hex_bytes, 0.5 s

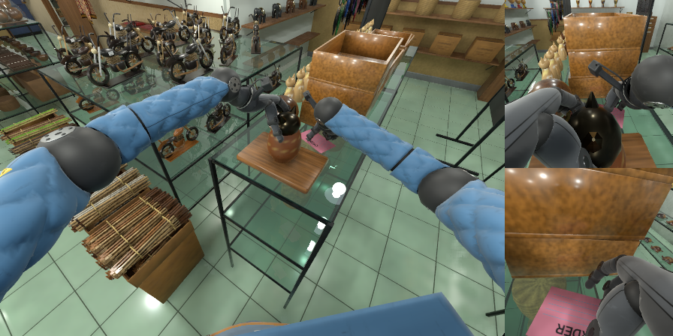R 243 453 604, -22 91 36, 90 5 42, 45, tips 17 5 121, 27 88 122, 6 44 75, -13 40 66. L 93 347 499, 53 82 -21, -36 0 -93, 78, tips 15 -1 124, 28 -96 125, 6 -95 125, -17 -91 121. Camera 1562, 0 72 70, 100 0 0

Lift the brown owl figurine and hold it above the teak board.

7FE8007FD80080080088780080080080080080080080080080080080080C7E357F80080080058080B7F47F68007FF7F380080080080180E7FF
